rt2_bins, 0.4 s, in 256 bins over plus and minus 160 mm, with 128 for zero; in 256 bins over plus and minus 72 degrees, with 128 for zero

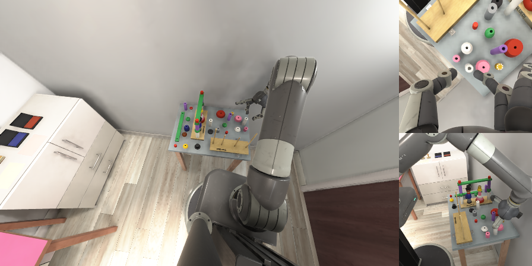R 633 7 129, -28 20 -94, 59 81 0, 37, tips 0 -31 176, 30 122 159, 0 29 178, -30 123 159. Camera 2 177 871, 46 15 -88, 31 -95 0

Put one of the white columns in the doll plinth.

0 128 139 112 128 128 128 193 128 128 128 128 128 128 128 128 128 128 128 128
